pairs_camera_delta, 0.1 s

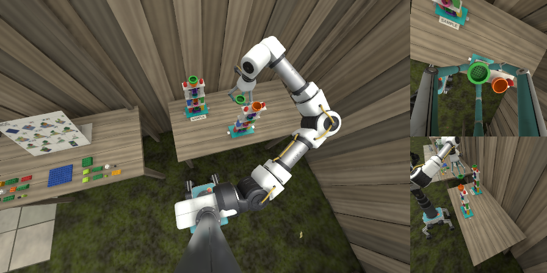R 199 -211 776, 7 21 97, 99 -9 -6, 53, tips 0 -32 199, 28 18 199, -29 17 199. Base. Camera 1085, 0 -36 -93

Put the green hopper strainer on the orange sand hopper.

position x=+66 y=+5 z=-7 rotation rx=-0.1 ry=+0.6 rz=+0.3 grip=-15 thumb thumb_x=+0 thumb_y=+15 thumb_z=-4 index index_x=-23 index_y=-11 index_z=-6 middle middle_x=+22 middle_y=-13 middle_z=-6 | base forward=+0 left=+0 turn_left=+0.0
